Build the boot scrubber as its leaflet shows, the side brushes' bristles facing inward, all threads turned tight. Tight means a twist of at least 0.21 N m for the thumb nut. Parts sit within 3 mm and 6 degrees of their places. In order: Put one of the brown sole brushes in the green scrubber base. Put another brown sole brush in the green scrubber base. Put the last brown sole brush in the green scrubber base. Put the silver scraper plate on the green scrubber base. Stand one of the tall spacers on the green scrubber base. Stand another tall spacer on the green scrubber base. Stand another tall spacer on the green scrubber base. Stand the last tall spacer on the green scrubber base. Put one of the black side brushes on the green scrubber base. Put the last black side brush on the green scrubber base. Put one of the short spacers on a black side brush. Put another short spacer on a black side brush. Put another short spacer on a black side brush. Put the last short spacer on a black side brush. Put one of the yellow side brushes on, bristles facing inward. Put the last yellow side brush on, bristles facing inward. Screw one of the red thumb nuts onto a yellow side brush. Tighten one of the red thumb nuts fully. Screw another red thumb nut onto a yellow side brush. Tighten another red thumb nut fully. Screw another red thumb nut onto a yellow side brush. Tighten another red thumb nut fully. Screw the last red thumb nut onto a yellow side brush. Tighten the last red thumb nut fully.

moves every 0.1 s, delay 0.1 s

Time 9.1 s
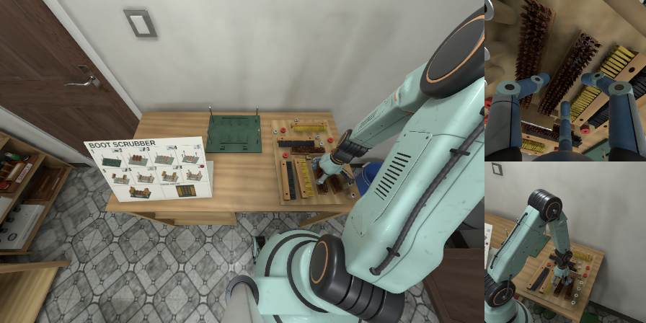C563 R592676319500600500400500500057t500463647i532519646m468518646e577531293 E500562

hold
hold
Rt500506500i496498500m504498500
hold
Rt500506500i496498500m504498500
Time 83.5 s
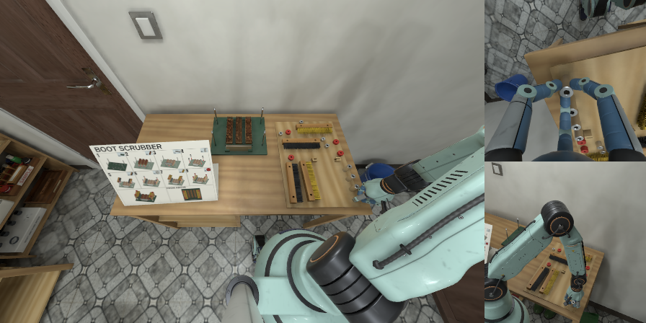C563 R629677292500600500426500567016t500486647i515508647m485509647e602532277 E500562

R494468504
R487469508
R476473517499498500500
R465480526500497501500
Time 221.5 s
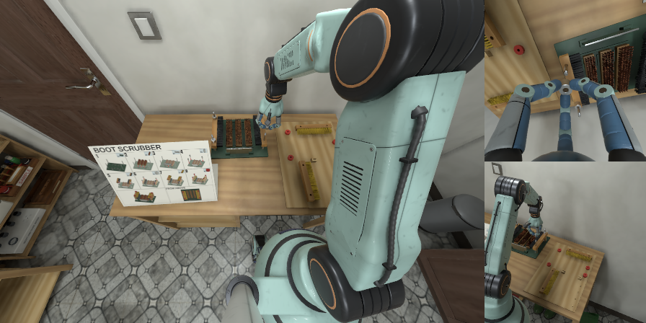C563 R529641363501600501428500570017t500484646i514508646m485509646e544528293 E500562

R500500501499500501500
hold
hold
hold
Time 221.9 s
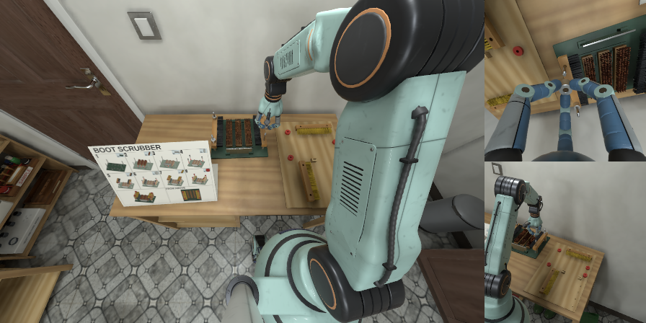C563 R529641363500600500428500570017t500484646i514508646m485509646e543528293 E500562

R501509499501500500500
R502517499502500501500
R501519499
R501515500
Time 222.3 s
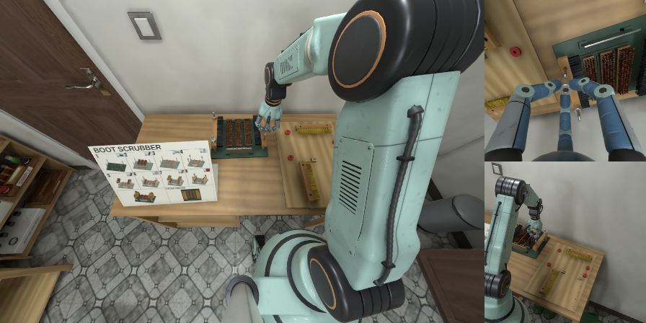C563 R529645362499600502428498570017t500484646i514508646m485509646e544528294 E500562

R500511500
R500508500
R500507499
R500506499t500505498i492494496m509497496
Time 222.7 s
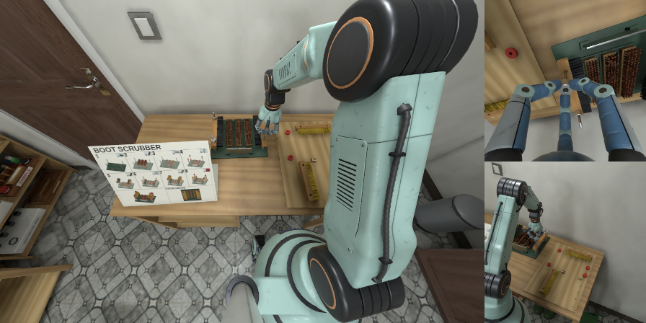C563 R529650362499600502428498570017t500484646i514508646m485509646e543531296 E500562

R500504500
hold
hold
hold
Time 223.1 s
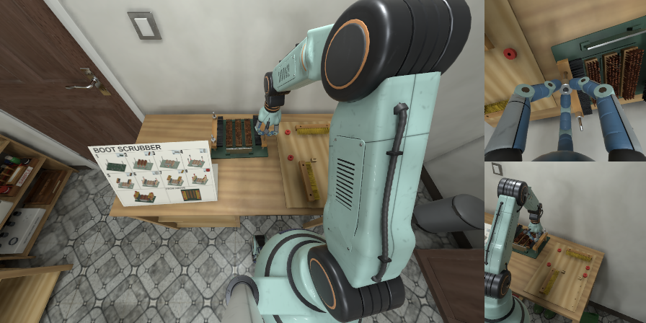C563 R529652362499600502428498570017t500484646i515507647m486509646e543531297 E500562

R500508500
R500518500i491496495m507496496
R500522500
R500522500
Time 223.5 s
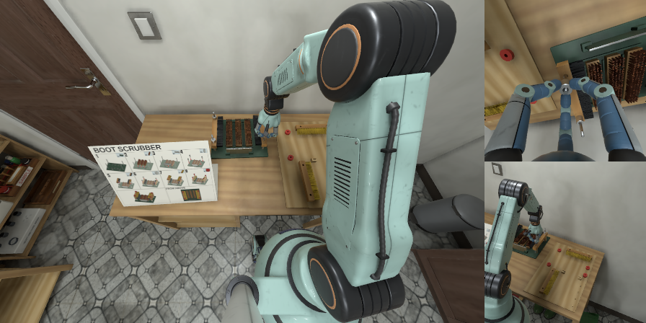C563 R529657362499600502428498570016t500484646i515507647m486509646e543533299 E500562

R500517499
R500511499
R500506500
hold
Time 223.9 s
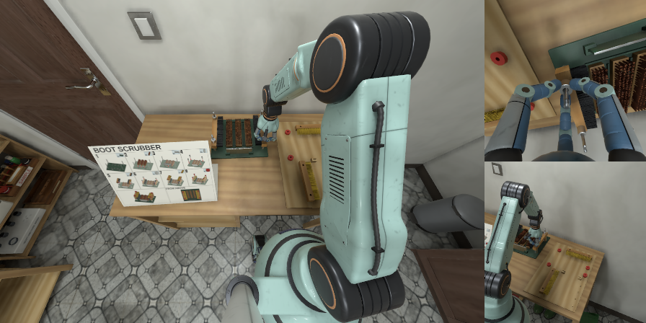C563 R529663362499600502428498570017t500484646i514508646m486509646e542537302 E500562

hold
Rt500504499i493497498m505497498
Rt500501499i498499499m502499499
Rt500499500i501500500m499501500
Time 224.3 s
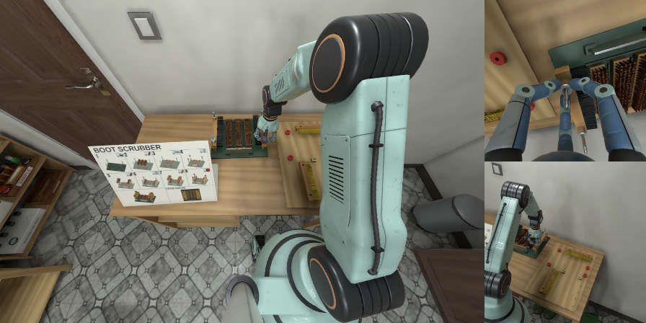C563 R529663362499600502428498570017t500484646i515508647m486509646e542537302 E500562

Rt500497500i503501500m497502500
Rt500495500i504502500m496502500
Rt500493500i505504500m494503500
Ri504503500m496502501
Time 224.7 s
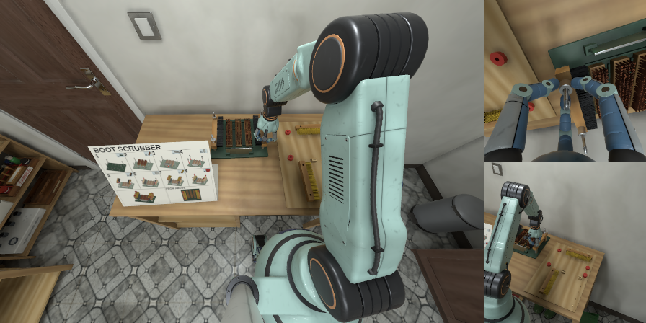C563 R529663362499600502428498570025t500480646i518510647m482511646e542537302 E500562

hold
hold
hold
R500487500
R501474499
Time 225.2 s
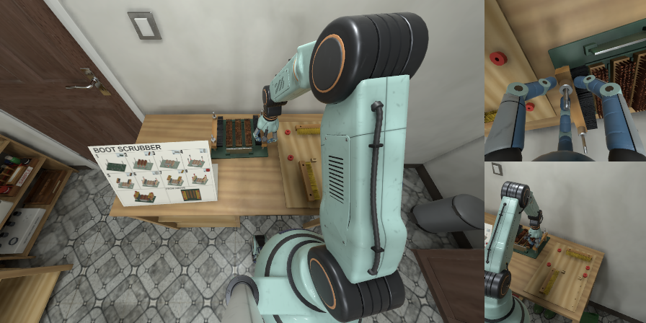C563 R529663362499600502428498570033t500476646i521512647m479513647e542537302 E500562

R506465494501497500500
R511463489500495500500t500493500i505503500m495503500
R514475486499494500500t500482500i516509500m484509500
R515490486499493499500t500472500i524514500m476514500
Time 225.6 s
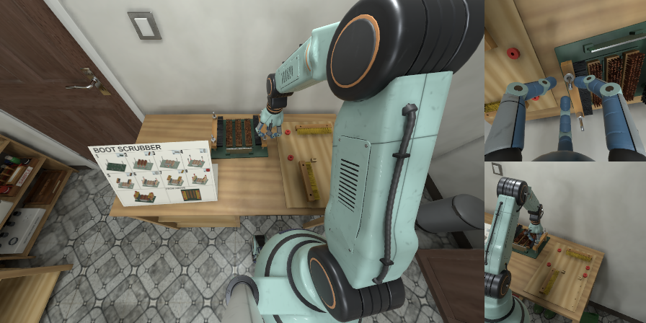C563 R532649360499600503426497567035t500474646i522513647m478513647e545529294 E500562

R515499486500492499500
R516502484500492500500
R523506477499489500500
R531510471499486499500
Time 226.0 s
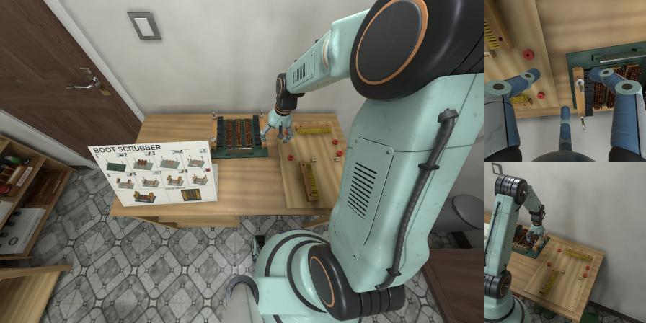C563 R538647353499600502419498558088t500447646i545526647m456526647e548524289 E500562

R534514468500484499500
R534518467500483499500
R535519467499483499500
R535519467499484499500
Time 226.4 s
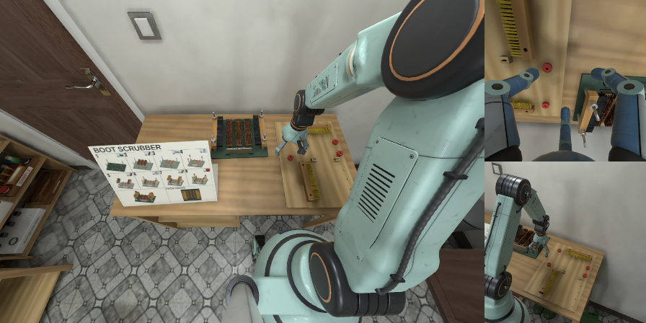C563 R553653339499600502407498537090t500446646i546526647m454527647e554521285 E500562

R535519467499484499500
R535519466499483498500
R534518467499484498500
R531518469500485499500
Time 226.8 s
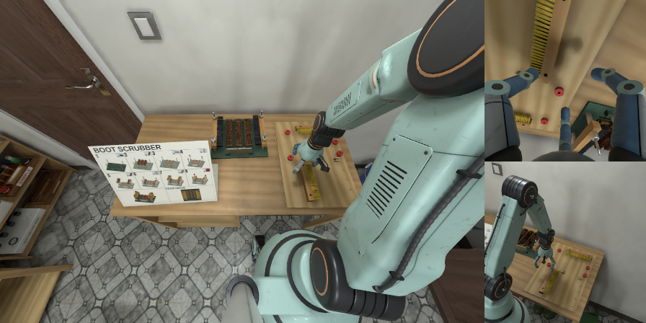C563 R568662325499600501401499513090t500446646i546526647m454527647e561521285 E500562

R521519480500490499500
R511518491499495499500
R503511497
R501503499
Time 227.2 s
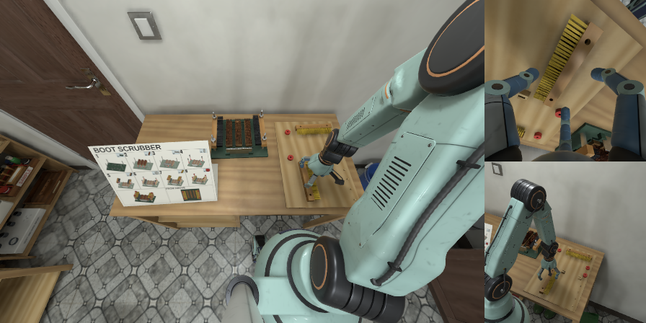C563 R577670315500600500400500497090t500446646i546526647m454527647e568525288 E500562

R500500499
hold
hold
R500509500
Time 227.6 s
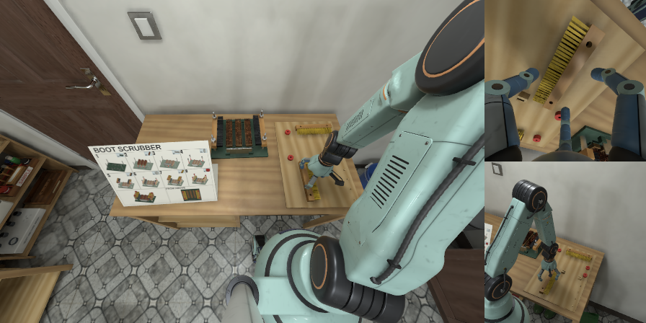C563 R578671315500600500400500497090t500446646i546526647m454527647e568525289 E500562

R500518499
R501519500
R501516500
R500514500
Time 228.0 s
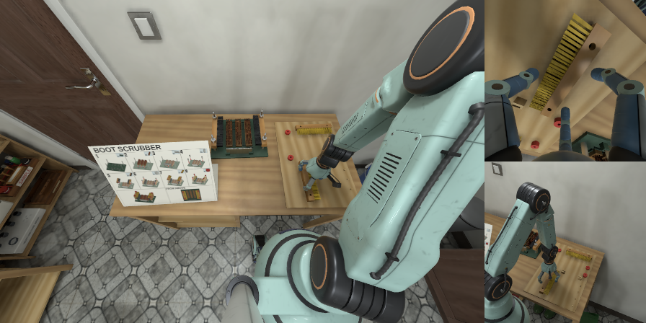C563 R578676315500600499400500497090t500446646i546526647m454527647e569530294 E500562

R500513499
R500508500
hold
hold
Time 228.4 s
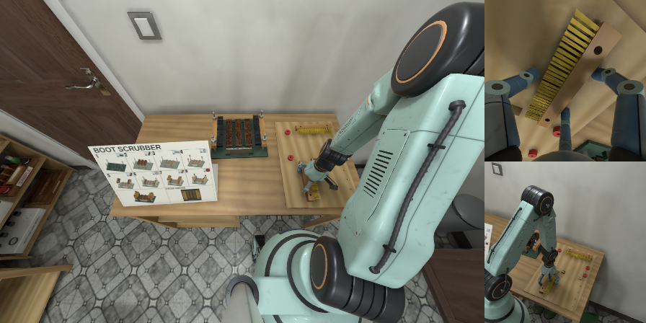C563 R578682314500600499400500497090t500446646i546526647m454527647e571534298 E500562

Rt500506500i496498500m504497500
hold
Rt500505500i496498500m504497500
Rt500505500i496498500m504498500
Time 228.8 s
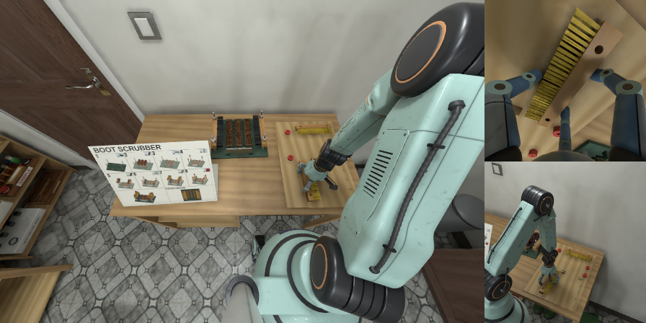C563 R578682315500600500400500497082t500451646i543525647m457525647e571534298 E500562

Rt500505500i496497500m504498500
Rt500501500i496497500m504498500
Rt500499500i500499500m504497500
Ri501500500m504497500
Rm504497500
Rm504497500
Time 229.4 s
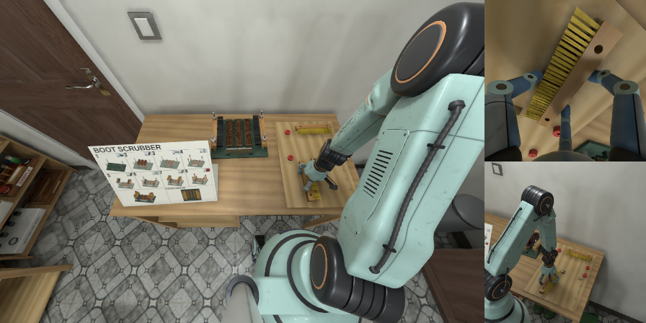C563 R578682315500600500400500497076t500452646i540523647m462523647e571534298 E500562

Rm504497500
Rm504496500
Rm504496499
Ri499500500m501498499
Rt500505500i495497500m504496499
Rt500509499i490495498m508494498
hold
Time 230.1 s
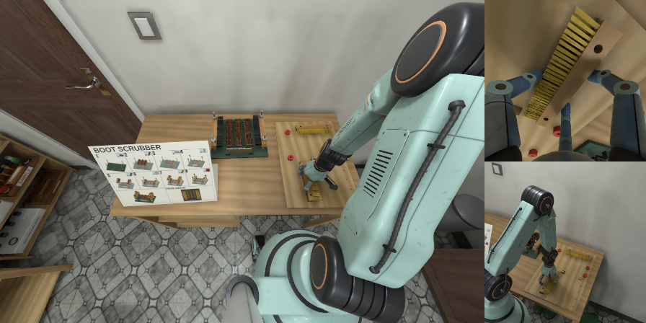C563 R578682315500600500400500497073t500452646i539523647m466521647e571534298 E500562

Rt500509499i494496499m508493498
Ri498496500m505493499
Ri499495500
Ri500495500m503492499
R500498500
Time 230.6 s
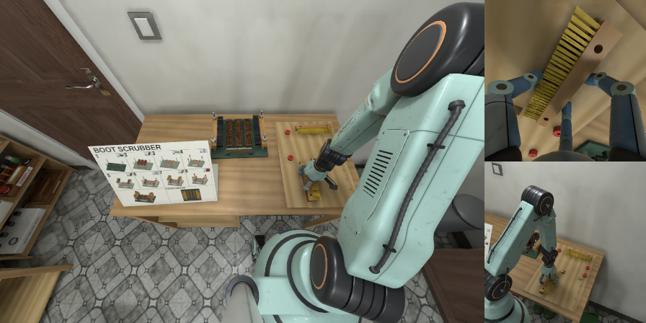C563 R578682315500600500400500497065t500453646i533521646m470520646e571534298 E500562

R500488500
R499476501501502500500
R495471507500511500500m502492498
R491471515500521501500
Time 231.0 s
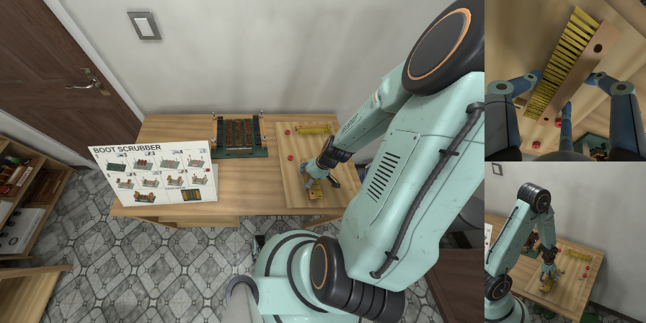C563 R577675315500600501400500501066t500452647i534520646m471520646e569529294 E500562

R488475522500529501500i496497499m505494498
R486478527500534501500
R485480528499537501500
R486480528500538501500
